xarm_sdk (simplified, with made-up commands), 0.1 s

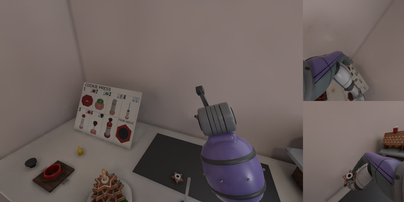R 578 -308 260, 78 6 -62, 8 -100 0, 18, tips 15 23 124, 15 69 126, 6 44 65, -10 43 57. L 483 240 594, 52 -76 -40, -83 -56 0, 96, tips 15 12 123, 21 -106 124, 4 -106 125, -13 -107 122. Base. Camera 167 -18 549, 88 -18 -44, -20 -98 0
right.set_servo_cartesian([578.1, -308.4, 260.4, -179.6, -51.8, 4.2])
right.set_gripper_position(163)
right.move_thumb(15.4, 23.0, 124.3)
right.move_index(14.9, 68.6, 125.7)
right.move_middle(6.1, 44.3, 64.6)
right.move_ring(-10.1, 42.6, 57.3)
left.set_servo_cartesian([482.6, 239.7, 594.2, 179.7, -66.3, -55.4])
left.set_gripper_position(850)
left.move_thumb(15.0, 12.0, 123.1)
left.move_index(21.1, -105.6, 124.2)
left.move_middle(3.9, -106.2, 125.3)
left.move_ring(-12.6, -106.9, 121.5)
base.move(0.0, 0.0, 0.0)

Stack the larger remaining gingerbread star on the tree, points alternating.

right.set_servo_cartesian([580.0, -273.9, 272.4, -179.6, -51.8, 14.7])
right.set_gripper_position(30)
right.move_thumb(15.6, 29.3, 123.2)
right.move_index(15.7, 61.9, 124.5)
right.move_middle(6.0, 44.5, 64.8)
right.move_ring(-10.1, 42.8, 56.8)
left.set_servo_cartesian([482.6, 239.8, 594.1, 179.7, -66.3, -55.4])
base.move(-0.1, 0.0, 0.0)
